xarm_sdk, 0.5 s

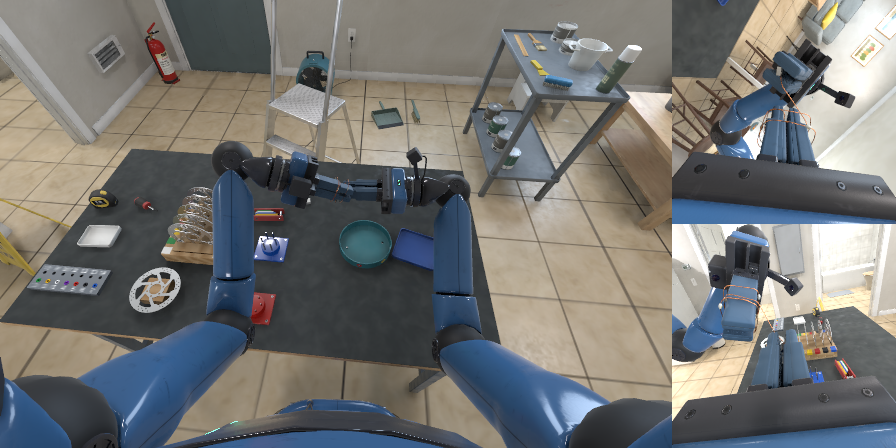R 555 -9 1156, 3 100 -4, 100 -3 0, 8. L 516 -2 1188, 0 -94 -35, 43 -31 85, 6. Base. Camera 104 3 1642, 59 2 -81, 4 -100 0
right.set_servo_cartesian([554.9, -8.9, 1155.6, -175.2, -87.8, 83.4])
right.set_gripper_position(70)
left.set_servo_cartesian([516.0, -1.9, 1188.3, 112.2, 23.6, 9.6])
left.set_gripper_position(51)
base.move(0.0, 0.0, 0.0)

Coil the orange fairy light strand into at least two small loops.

right.set_servo_cartesian([555.0, -9.0, 1155.5, -175.5, -87.8, 83.8])
right.set_gripper_position(0)
left.set_servo_cartesian([515.8, 21.3, 1197.5, 112.2, 23.6, 9.5])
left.set_gripper_position(76)
base.move(0.1, 0.1, 0.0)
